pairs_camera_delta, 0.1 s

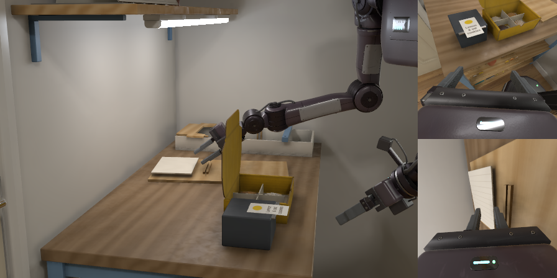R -26 56 1717, -81 54 22, 58 81 13, 30. L 316 154 1115, -57 52 64, 67 -16 72, 110. Base. Camera 509, 0 -97 -23

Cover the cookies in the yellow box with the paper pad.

R: position x=-10 y=+12 z=+4 rotation rx=+0.1 ry=+0.0 rz=+0.0 | L: position x=-1 y=+0 z=+0 rotation rx=+0.0 ry=+0.0 rz=+0.1 | base forward=+0 left=+0 turn_left=+0.0
